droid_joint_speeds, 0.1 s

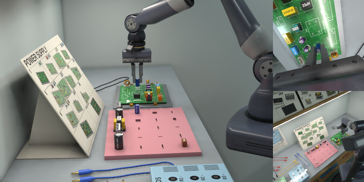R joints -4 40 74 0 65 -117, 566 39 56, 0 0 -100, 85 52 0, 15. Torso joints 455. Camera -205 1293 453, 50 -81 -29, -85 -52 -3

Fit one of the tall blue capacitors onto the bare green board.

[0.00, 0.02, 0.01, 0.00, -0.03, 0.00, 1.00, 0.000]
